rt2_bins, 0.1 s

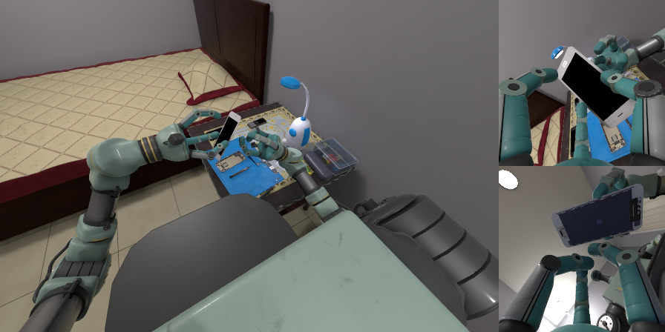R 416 -207 279, 12 71 69, -86 42 -28, 16, tips 0 10 133, 16 9 147, -17 10 147. L 445 -129 298, 5 -99 -13, -96 -1 -28, 64, tips 0 38 147, 39 -22 146, -32 -19 149. Camera 91 -37 598, 55 -30 -78, -47 -88 0

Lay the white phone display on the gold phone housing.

0 126 120 140 137 123 112 224 128 128 128 128 128 128 128 128 128 133 130 123 135 127 128 147 128 128 128 128 128 128 128 128 128
